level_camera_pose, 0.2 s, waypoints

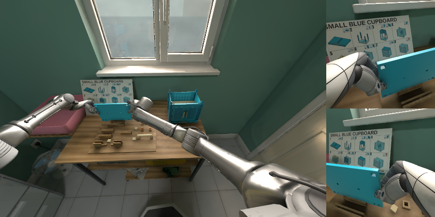R -250 568 592, -63 78 -2, -4 0 100, 0, tips 17 39 134, 18 59 136, 7 48 68, -11 47 60. L -482 569 583, 50 87 2, 4 0 -100, 0, tips 17 -39 134, 18 -59 136, 7 -48 68, -11 -46 60. Base. Head -7 42. Camera 696, 0 68 74, 100 0 0
R437642398437578498496500600000t500500500i500500500m500500500r500500500 L380642396550587502504500400000t500500500i500500500m500500500r500500500 B500500500 E500500

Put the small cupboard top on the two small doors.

R441632397436577498496500600000t502525489i505474488 L383632395552586502504500400000t504474489i504525488m500500499r500499500
